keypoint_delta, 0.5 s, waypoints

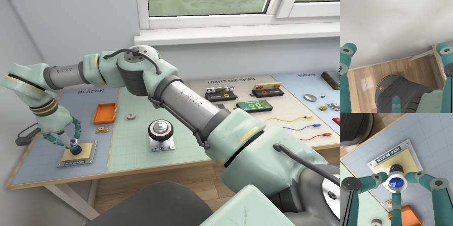R -342 449 325, 0 100 0, -62 0 79, 37, tips 0 -26 146, 23 14 146, -23 14 146. L -333 114 -274, -57 78 25, -32 -49 81, 142, tips 0 82 147, 71 -41 147, -71 -41 147. Base. Head -33 44. Camera 524, 0 69 72, 100 0 0

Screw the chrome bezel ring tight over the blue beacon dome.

R500533500491500511509500488t500506498i492496497m508495497 L500500500500500500500500499 B500500500
